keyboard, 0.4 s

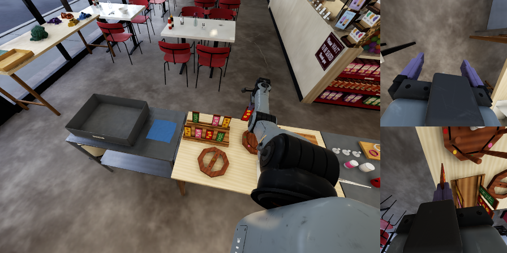R 428 754 691, 0 100 0, -22 0 -97, 5. L -176 731 -178, -17 98 7, 41 0 91, 94. Base. Head -66 55. Camera 980, 0 82 58, 100 0 0

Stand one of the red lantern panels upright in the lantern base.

R> d81 f16 s37 e1 x4
